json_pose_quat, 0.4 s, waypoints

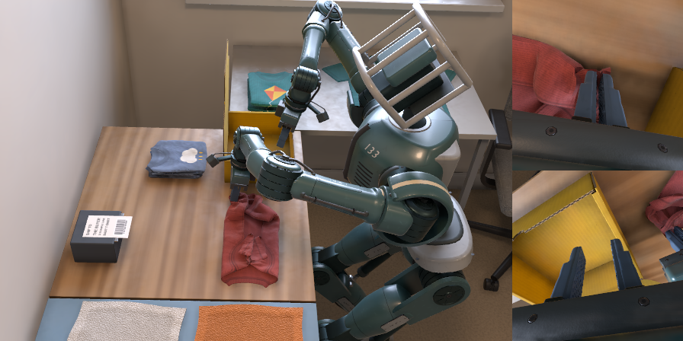R 313 -194 150, 23 -1 -97, 28 96 5, 31. L 448 -76 37, 16 0 -99, -1 -100 0, 5. Base. Camera 432 1168 1220, -3 -75 -66, -100 1 3
{"right": {"position": [0.313, -0.194, 0.150], "rotation": [0.113, 0.141, 0.983, 0.011], "gripper": 0.031}, "left": {"position": [0.448, -0.076, 0.037], "rotation": [0.001, -0.997, 0.004, -0.080], "gripper": 0.005}, "base": [0.000, 0.000, 0.000]}

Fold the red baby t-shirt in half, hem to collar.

{"right": {"position": [0.317, -0.155, 0.127], "rotation": [0.148, 0.077, 0.986, 0.005]}, "left": {"position": [0.450, -0.079, 0.039], "rotation": [-0.006, -0.997, 0.008, -0.082], "gripper": 0.007}}
